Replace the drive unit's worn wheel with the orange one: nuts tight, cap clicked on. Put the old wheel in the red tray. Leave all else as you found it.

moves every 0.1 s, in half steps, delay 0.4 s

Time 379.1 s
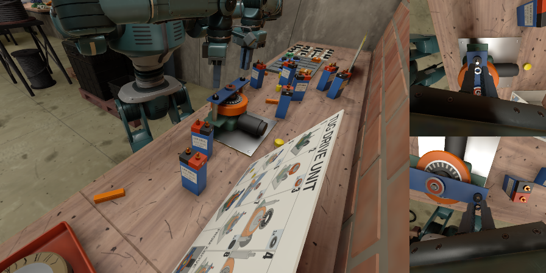C539 R511565391500600500488500401012e450509346 L539565428500600500563500422012e573522494

R500520500 L500518500
R500522500 L500522500
R500524500 L501524502
R500522500 L501522502
R500518500 L500518500
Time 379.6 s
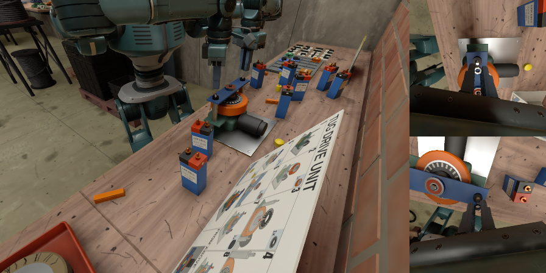C539 R511566391500600500488500401012e450509346 L539566428500600500563500422012e573522495

R500514500 L500514500
R500510500 L500510500
R500506500 L500506500
hold
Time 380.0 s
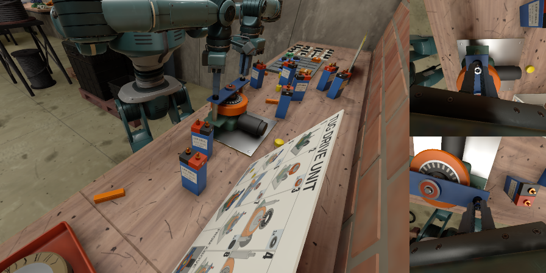C539 R511571391500600500488500401012e450512345 L539571429500600500563500422012e573524495

hold
R500506500500544500500e502490504 L500506500500544500500e500496500
R500506500500590500500 L500506500500588500500
R500506500500606500500 L500506500500604500500
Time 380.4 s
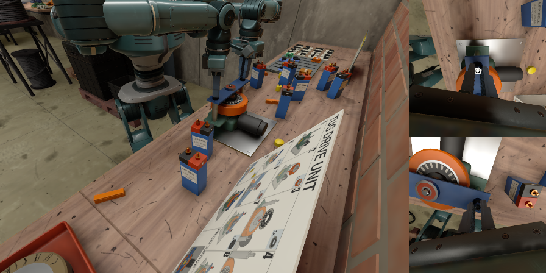C539 R511572391500600500488500401012e450513345 L539573429500600500563500422012e573525495

R500506500500608500500 L500506500500606500500
R500506500500608500500 L500506500500606500500
R501506502500608500500 L501506502500606500500
R501506502500608500500e500484504 L501506502500606500500e502496499
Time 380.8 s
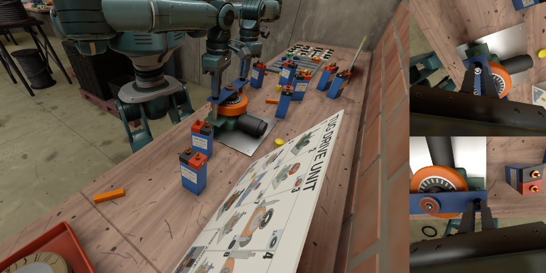C539 R511572391500600500448500415012e450511346 L539573428500600500526500404012e573524496

R501506502500608500500 L501506502500606500500
R501506502502610499500 L501506502500608500500
R501506502502608499500 L501506502500606500500
R501506502503608501500e501482506 L501506502500606500500
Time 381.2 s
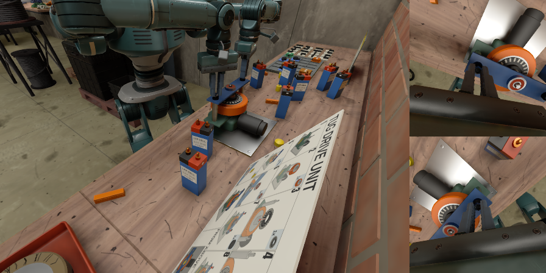C539 R511572391500600499403500477012e450509346 L539573428500600500451500413012e573525495

R501506502503608501500 L501506502500606500500
R504506503500608500500 L501506502500606500500
R504506503500608500500 L501506502500606500500
R504506503502610499500 L503506501500606500500e501500502
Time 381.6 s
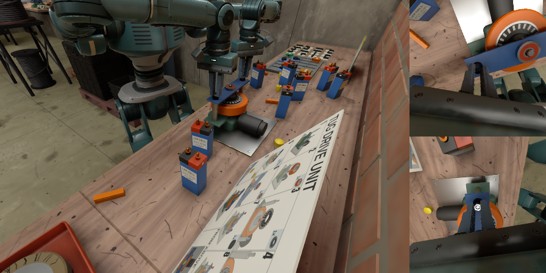C539 R511572391500600499416501555012e450505347 L539573428500600500404500473012e573525495

R504506503502610499500 L503506501500608500500
R504506503502608499500 L503506501500606500500
R504506503502608499500e499474512 L503506501500606500500
R504506503502608499500 L503506501499606498500
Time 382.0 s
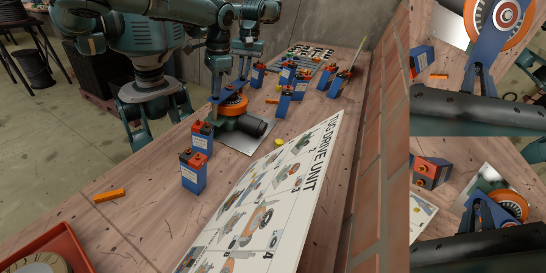C539 R511573391500600499481501598012e450501349 L539573428500600500413500549012e573525495

R504506503501608502500 L503506501499606498500e501496502
R504506503503610501500 L503506501500608500500
R504506503502608499500 L503506501500606500500
R504506503500608500500 L503506501500606500500
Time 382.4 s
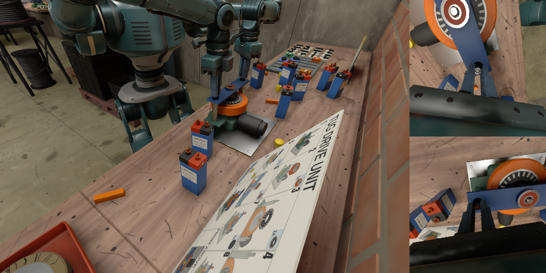C539 R511573391500600499558500582012e450496351 L539573428500600500473500596012e573525495

R502506504500610500500 L503506501500606500500
R502506504502608499500 L503506501500606500500
R502506504503602501500e503470526 L503506501500600500500
R502504504503564501500 L503506501500564500500
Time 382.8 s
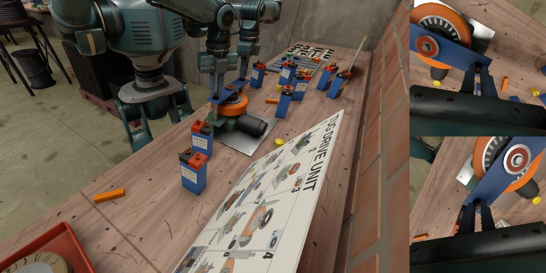C539 R511573391500600499599500515012e450491354 L539573429500600500550500587012e573525495

hold
R502504504500504500500
hold
hold
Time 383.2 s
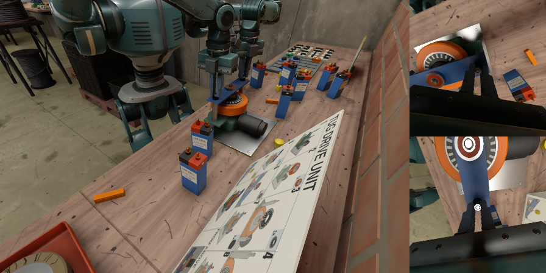C539 R511573390500600499583499444012e451485359 L539573429500600500595500532012e573526495

R502504504502500499510 L502506499500500500510
R502504504502500499509 L502506499500500500509
R501504502
hold
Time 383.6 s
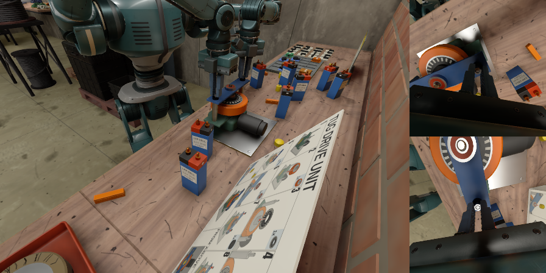C539 R511573390500600499580499440012e451484360 L539573429500600500596500528012e573526495

R498500501500492500500 L500498500500494500500e500492500
R500500500500456500500 L500500500500456500500e500492500
R500500500498416501500 L500500500500414500500
R499500498498396501500 L500500500500396500500
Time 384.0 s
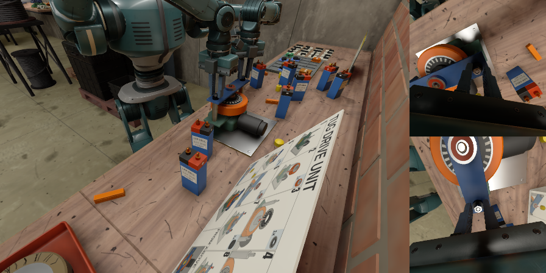C539 R511573391501600500580499440021e451484360 L539574429500600500596500528021e573526495

R501500497500392500500 L500498500500394500500
R502500499500392500500 L501500502500392500500
R500500500500394500500 L500500500501392502500
R500500500500394500500 L500500500501392502500e502492499
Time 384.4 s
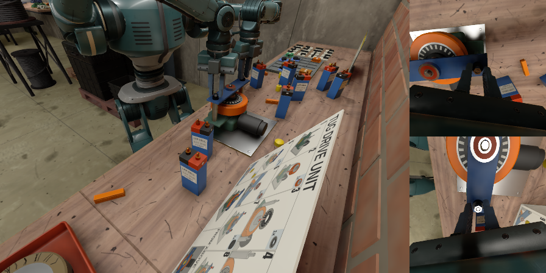C539 R511573391500600499598500479021e451487357 L539574428500600500576500565021e573526495

R499500498499392498500 L500500500500392500500
R499500498499392498500 L500500500500392500500
R500500500500394500500 L500500500500394500500
R500502500500392500500 L500498500500392500500
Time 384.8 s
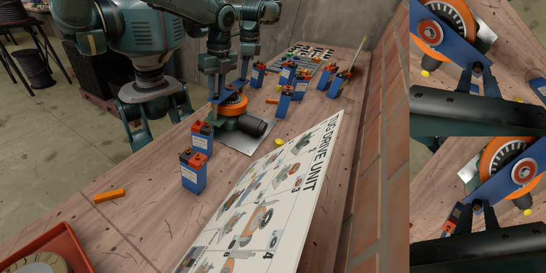C539 R511573391500600500583500555021e450493353 L539574429499600500507500600021e573526496

R500500500500392500500 L500498500500392500500
R500500500500392500500 L500500500501392502500
R500500500499392498500e499514494 L500500500501392502500e500494500
R500500500499394498500 L500500500500392500500
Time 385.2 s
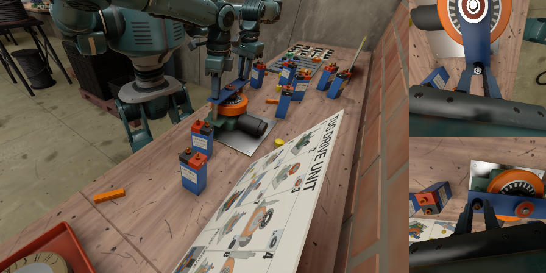C539 R511573391500600500518500598021e450499350 L539573429500600500432500574021e573525496

R500500500498394501500 L500500500500394500500
R500500500498392501500 L500500500501392502500
R502500499500392500500 L500500500501392502500
R499500498500392500500 L500500500502392499500
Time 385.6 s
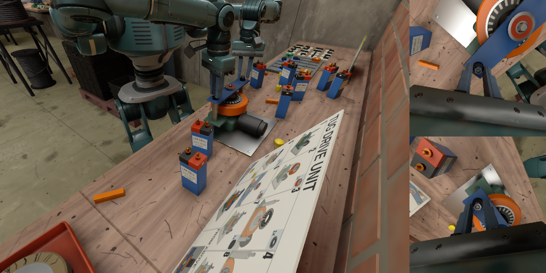C539 R511573391501600500441501581021e450503348 L539573429500600500400500502021e573525496

R499500498500392500500e498508496 L500498500502392499500e501492497
R500502500500392500500 L500498500500392500500
R501500502498392501500 L500500500500392500500
R500500500498394501500 L500500500500394500500
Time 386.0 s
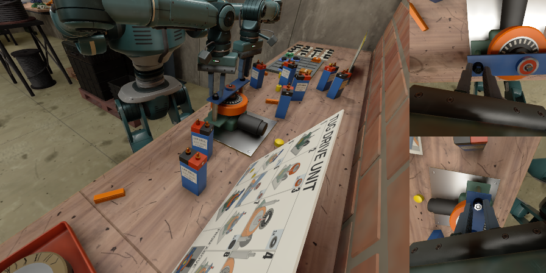C539 R511573391500600500401500514021e450507347 L539573429499600500429500429021e573525496

R500500500500394500500 L500500500500394500500
R500500500500392500500 L500500500500392500500
R500498500500400500500 L500500500501400502500
R500500500500438500500 L500500500501438502500e500494500
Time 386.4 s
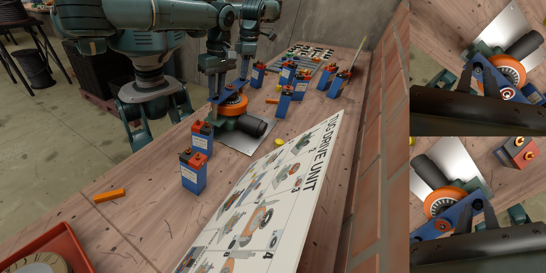C539 R511573391500600499422500438021e450510346 L539573429500600500502500400021e573524496

R500502500500478500500 L500500500500478500500
hold
R500500500500500500479 L500500500500500500479
hold
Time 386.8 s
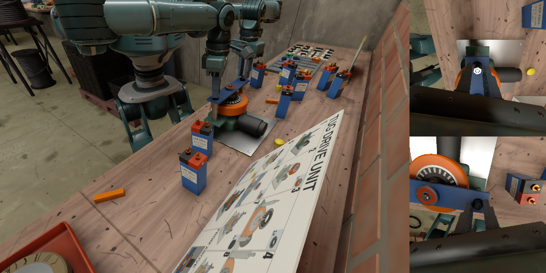C539 R511573391500600500484500401021e450513345 L539573429500600500569500428021e573525496

hold
hold
R500500500500508500500 L500500500500508500500
R500500500500546500500 L500500500500544500500
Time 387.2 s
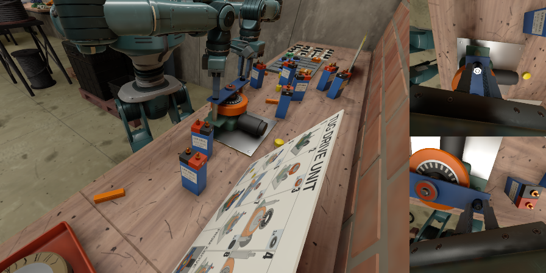C539 R511573391500600500489500401015e450513345 L539573429500600500572500431017e573524496

R500500500500588500500 L500500500500584500500
R500500500500606500500 L500500500500604500500
R500500500500610500500e501482506 L500500500499608498500
R500500500500612500500e500488504 L500500500499608498500e500498500
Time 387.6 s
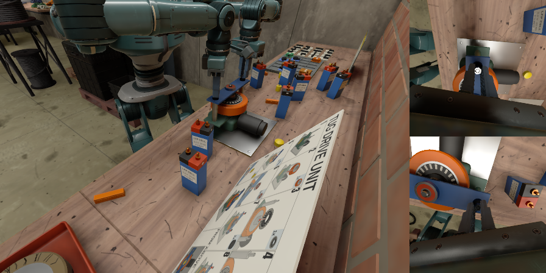C539 R511573391500600500482500402012e450513345 L539573429500600500567500426012e573524496

R501500502500612500500e500486504 L500500500500608500500
R501500502502612499500 L500500500500608500500
R501500502502610499500 L501500502500608500500
R501500502502610499500 L501500502500608500500
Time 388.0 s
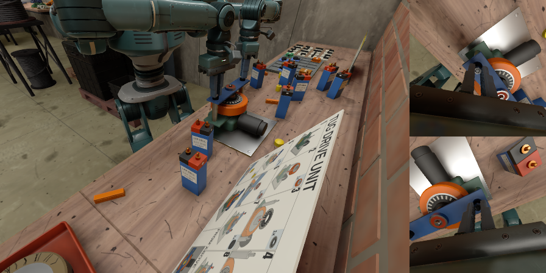C539 R511573391500600499418500443012e450510346 L539573428500600500498500400012e573525495

R502500504500612500500e501480506 L501500502500608500500
R502500504500612500500 L501500502500608500500
R504500503502610499500 L501500502500606500500
R504500503502610499500 L502500504500606500500e501498502
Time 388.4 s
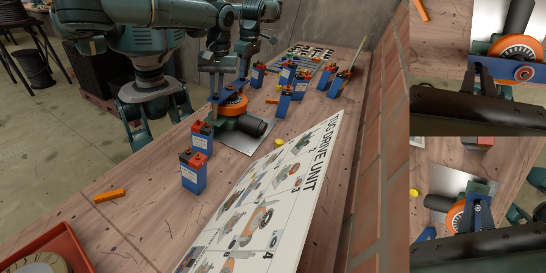C539 R511573391500600499403500522012e450507346 L539573428500600500426500432012e573525495

R504500503501610497500 L502500504500608500500
R504500503499610498500e499474510 L502500504500608500500
R504500503500612500500 L504500503500608500500
R504500503502612499500 L504500503500608500500e501496502
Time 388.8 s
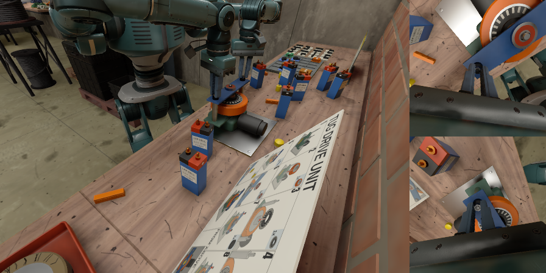C539 R511573391499600500451500587012e450504348 L539573428500600500400500506012e573525495

R504500503502610499500 L504500503499606498500
R504500503500610500500 L504500503499606498500
R504500503500612500500 L504500503500608500500
R504500503500610500500e501470518 L505500502500606500500
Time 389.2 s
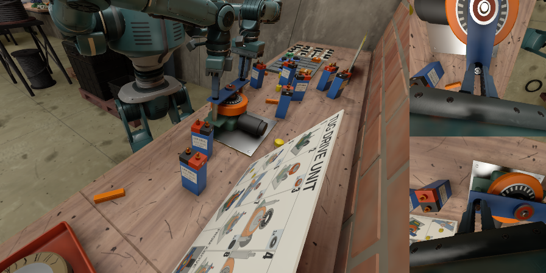C539 R511573391500600500532501595012e450499350 L539573428499600500436499577012e573525495

R503500501500610500500 L504500500499608498500
R503500501502612499500 L504500500499608498500e502494499
R502500504502610499500 L504500500499606498500
R502500504500610500500 L504500500499606498500
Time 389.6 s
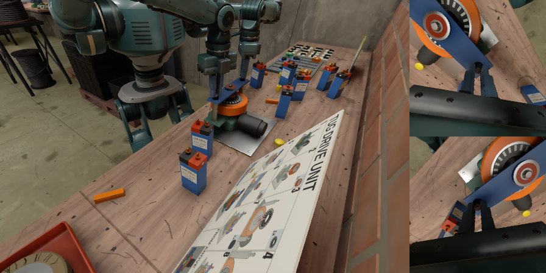C539 R511573391500600499591500541012e450494352 L539573428499600500510500599012e573525495

R502500504501604502500 L504500500497600499500
R502498504502564499500 L504500498497562499500
R502498504502522499500 L504500498499522498500
hold
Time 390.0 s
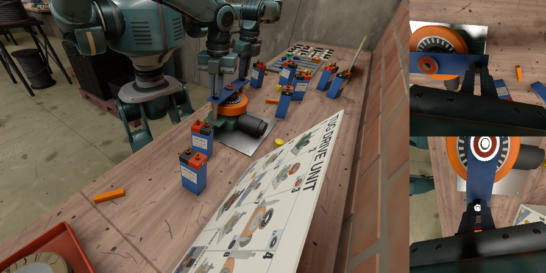C539 R511573391500600499592500460012e450488356 L539573429500600501579500561012e573525495

hold
R500498504500498500510 L502500499500498500510
R500498504500498500509 L502500499500498500509
R500500500
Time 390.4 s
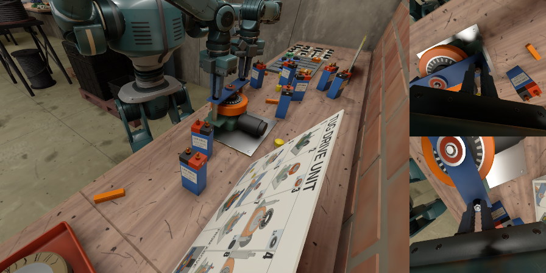C539 R511573390500600499569499428012e451484360 L539573429500600501596500527012e573526495

hold
R499500498500494500500 L500500500500492500500
R500500500500456500500 L502500499500456500500
R500500500500414500500 L500500500500416500500
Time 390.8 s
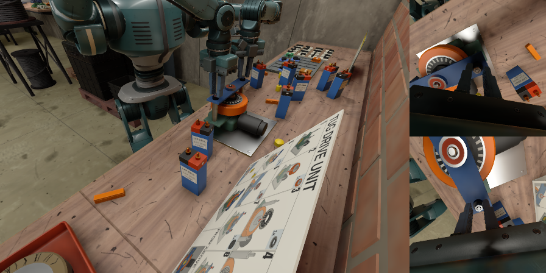C539 R511573391500600499569499428021e451483360 L539573429500600501596500528021e573526495

R500500500500396500500 L500500500500396500500
R499500498500394500500 L500500500500392500500e500494500
R500500500500392500500 L500500500500392500500
R500500500500392500500 L500500500500392500500
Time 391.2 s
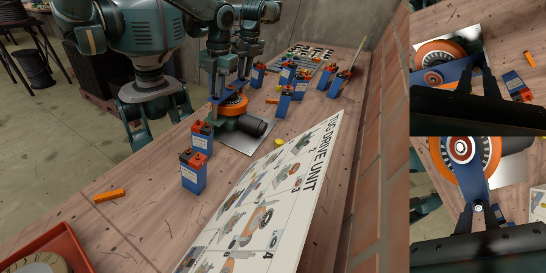C539 R511573391500600499584500445021e451485359 L539573429500600501588500548021e573526495

R500500500499392498500 L500502500500392500500
R501500497499392498500 L500500500500392500500
R499500498498394501500 L500500500500392500500
R500500500500394500500e501518493 L500500500501392502500e500494500
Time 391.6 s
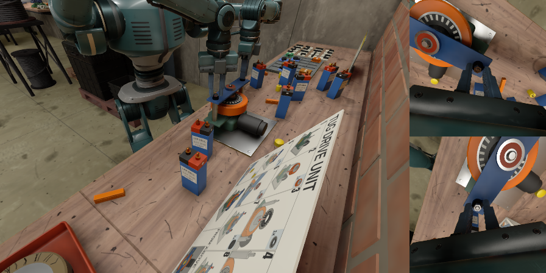C539 R511573391500600500597500522021e450491354 L539573428500600500526500597021e573525495

R500502500500392500500 L500500500500392500500
R500500500500392500500 L500500500500392500500
R500500500500392500500 L500500500500394500500
R500500500500394500500 L500500500501394502500
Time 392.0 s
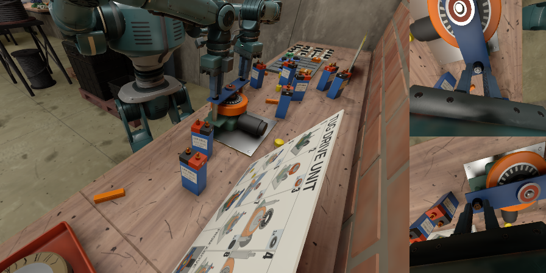C539 R511573391500600499552501585021e450497350 L539573429500600500448500586021e573526495

R500500500499394498500 L500500500500392500500
R500500500499392498500 L500500500500392500500e501494502
R500500500500392500500 L500500500500394500500
R499500498498392501500 L500500500500392500500
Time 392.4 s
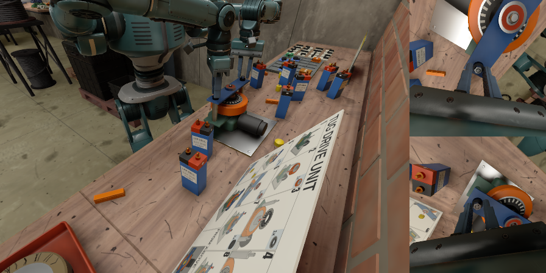C539 R511573391500600500474500597021e450502349 L539573428500600500403500523021e573525495

R499502498500394500500 L500500500501392502500
R500500500500394500500 L500500500501394502500
R500500500500392500500 L500500500500392500500e502496499
R500500500500392500500 L500500500502392499500
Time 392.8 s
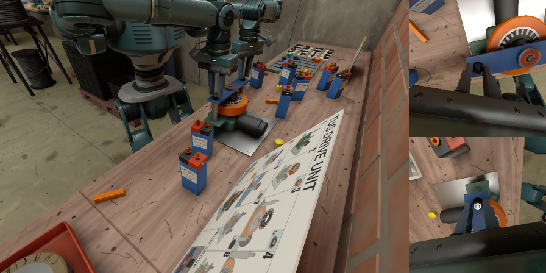C539 R511573391500600500412500548021e450506347 L539573429500600500417500445021e573524496

R502500499500392500500 L500500500500392500500
R502500499498392501500e503508501 L500500500500392500500
R500500500498392501500e505500504 L500500500501392502500e500494500
R498500501500400500500 L500500500501400502500
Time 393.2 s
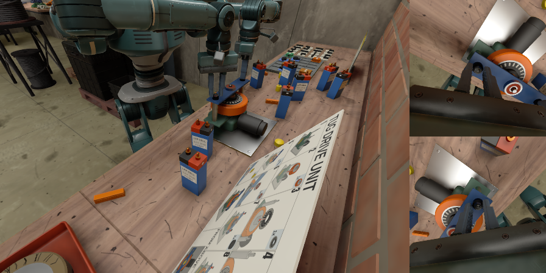C539 R511573391500600500405500470021e450509346 L539573429500600500482500402021e573525496

R500500500500438500500 L500500500500438500500
R500500500500478500500 L500500500500478500500
hold
R500500500500500500479 L500500500500500500479
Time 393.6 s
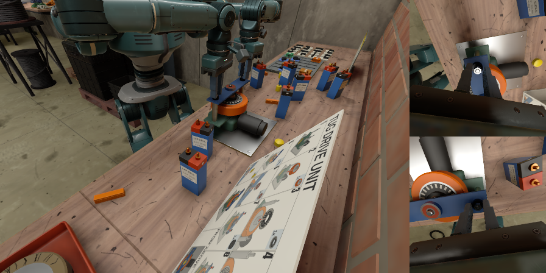C539 R511573391500600499455499411021e450511346 L539573429500600500558500419021e573524495

R500500500
hold
hold
R500500500500508500500 L500500500500508500500
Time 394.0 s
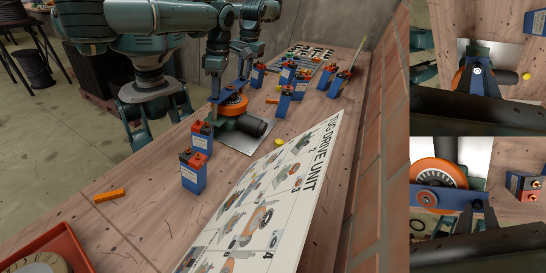C539 R511573391500600500472500404021e450512346 L539573429500600500572500431021e573524496

R500500500500546500500 L500500500500544500500
R500500500500584500500 L500500500500584500500
R500500500500602500500 L500500500500604500500
R500500500500608500500 L500500500500608500500
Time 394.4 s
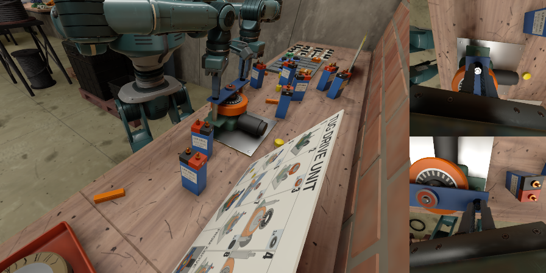C539 R511573391500600500472500404012e450512346 L539573429500600500572500430012e573524496

R501500502500608500500 L500500500500608500500e502498499
R501500502500606500500 L500500500500608500500
R501500502502608499500 L500500500500608500500
R501500502502608499500 L501500502498606501500
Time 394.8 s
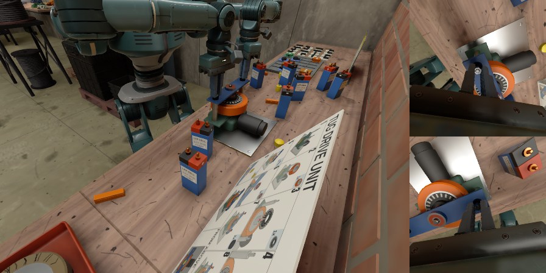C539 R511573391500600500421499438012e450511346 L539573428500600500518501402012e573525495

R501500502500606500500e498480505 L501500502498606501500
R501500502500606500500 L501500502499606498500e501498502
R503500501500608500500 L501500502499608498500
R504500503500606500500 L501500502500608500500
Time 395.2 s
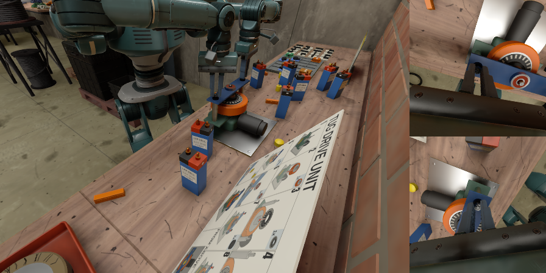C539 R511573391500600500401500515012e450508346 L539573428500600501441501419012e573525495

R504500503499608498500 L501500502500608500500
R504500503499608498500 L501500502500606500500e501498502
R504500503502608499500 L502500504500608500500
R504500503502606499500 L504500503500608500500
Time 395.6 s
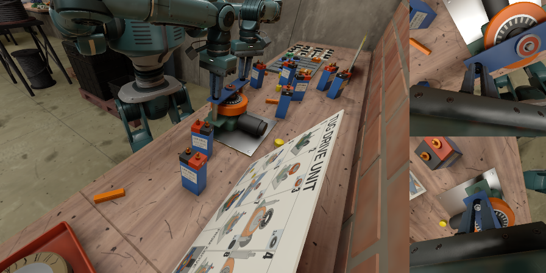C539 R511573391499600500442500581012e450504347 L539573428500600500401500486012e573525495

R504500503500608500500e499474512 L504500503500608500500
R504500503500606500500 L504500503500606500500
R504500503500608500500 L504500503499608498500e501496502
R503498501500608500500 L503500501499608498500
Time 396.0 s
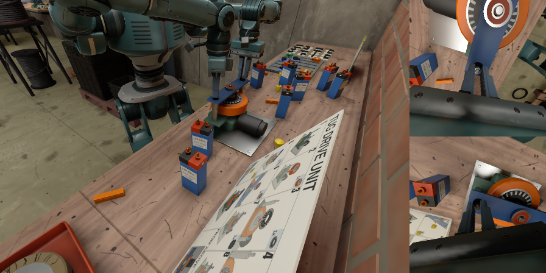C539 R511573391500600500518500598012e450501349 L539573428500600500422500562012e573525495

R503498501500606500500 L503500501500606500500
R504498503500606500500 L503500501500606500500
R504498503500608500500 L503500501499608498500
R502498504500608500500 L504500500499608498500e501494502
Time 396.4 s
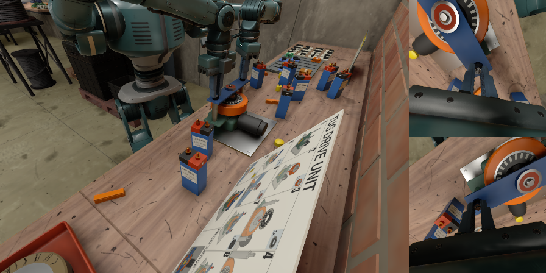C539 R511573391500600500584500555012e450495351 L539573428500600500491500600012e573525495

R502498504500606500500 L504500500500606500500
R502498504500598500500 L504500500500598500500
R502498504500562500500 L503500501499562498500
R502498504502522499500 L502500499499522498500
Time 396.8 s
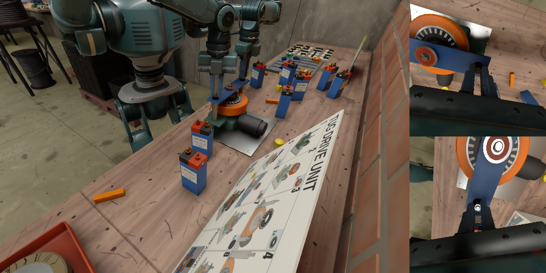C539 R511573391500600500597500478012e450490355 L539573429500600500566500576012e573526495

hold
hold
R502498504500500500510 L502500499500500500510
R502498504500498500509 L502500499500500500509
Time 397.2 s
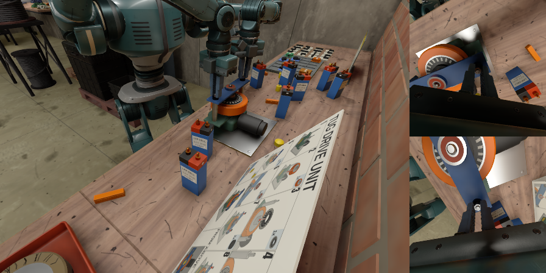C539 R511573390500600499570499428012e451485359 L539573429500600501596500528012e573526495

R502498504502498499500
R498500501
R497502499500476500500 L500500500500474500500
R500500500500432500500 L500500500500432500500
R500500500500402500500 L500500500500404500500
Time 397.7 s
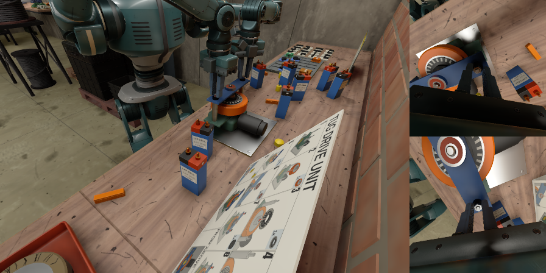C539 R512573391500600499569499428021e451485359 L539573429500600501596500527021e573526495

R499500498500394500500 L500500500500394500500
R499500498498392501500e500520487 L500500500500392500500e499494503
R501500497497392499500 L500500500500392500500
R500500500499394498500 L500500500500392500500
